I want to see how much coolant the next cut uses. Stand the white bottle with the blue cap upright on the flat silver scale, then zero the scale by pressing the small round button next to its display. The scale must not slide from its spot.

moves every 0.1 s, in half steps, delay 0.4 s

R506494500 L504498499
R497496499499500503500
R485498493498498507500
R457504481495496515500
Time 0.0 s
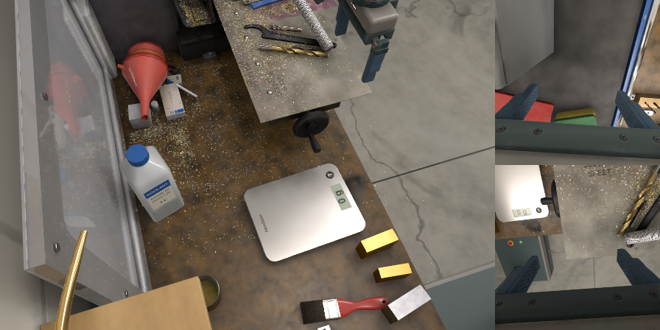C562 R545641382500600500471500596110e616551427 L529641167500600500471500596110e611614192

R429508468491494522500
R398514453487492528500
R377516442485490535500
R364518434482488538500
R359518432483488540500
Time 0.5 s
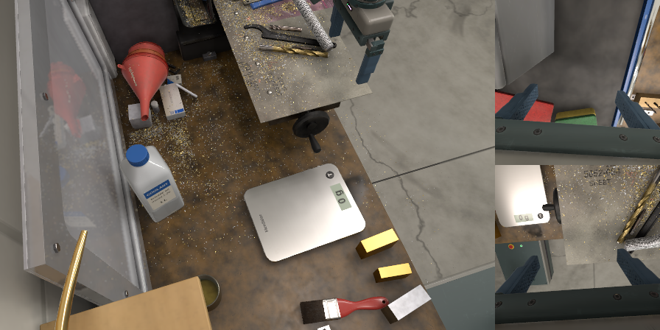C562 R543641381497600499470500595110e620563427 L529641167500600500471500596110e611614192

R357516432483486542500
R358516434483488542500
R356514437481488543500
R356514437481488543500
R356512437481488543500
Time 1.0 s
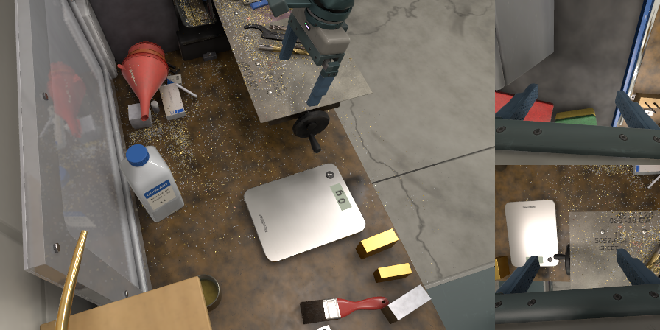C562 R517645370474596486462503593110e617600411 L529641167500600500471500596110e611614192

R358512436481488543500
R363512438483488542500
R374510443484490540500
R394508453487492534500
R420504465490494527500
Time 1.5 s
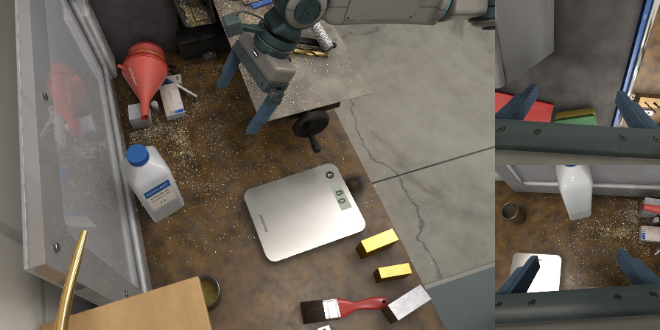C562 R488648357452583471454504588110e605616390 L529641167500600500471500596110e611614192

R448502478493498517500
R473498490
R490498497499500504500
hold
R502496499501500502500
